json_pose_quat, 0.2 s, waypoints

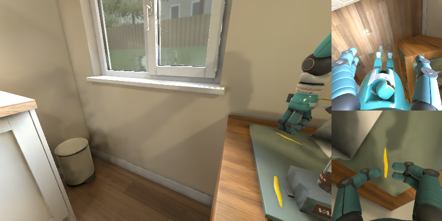R 138 -695 47, 0 -3 -100, 45 89 -3, 21, tips 0 -20 130, 12 18 130, -12 18 131. L 439 -21 429, 1 0 -100, 0 -100 0, 126, tips 0 75 145, 12 -74 147, -12 -74 147. Base. Head -46 21. Camera 173 -66 293, 65 -67 -36, -72 -70 0
{"right": {"position": [0.138, -0.695, 0.047], "rotation": [0.003, 0.233, 0.972, -0.015], "gripper": 0.021, "thumb": [0.000, -0.020, 0.130], "index": [0.012, 0.018, 0.130], "middle": [-0.012, 0.018, 0.131]}, "left": {"position": [0.439, -0.021, 0.429], "rotation": [0.000, -1.000, 0.000, -0.003], "gripper": 0.126, "thumb": [0.000, 0.075, 0.145], "index": [0.012, -0.074, 0.147], "middle": [-0.012, -0.074, 0.147]}, "base": [0.000, 0.000, 0.000], "head": [-0.799, 0.368]}

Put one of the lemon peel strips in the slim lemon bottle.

{"right": {"position": [0.135, -0.695, 0.025], "rotation": [0.003, 0.237, 0.971, -0.015], "thumb": [0.000, -0.020, 0.129], "index": [0.012, 0.019, 0.131]}, "left": {"position": [0.439, -0.022, 0.429]}, "head": [-0.797, 0.366]}
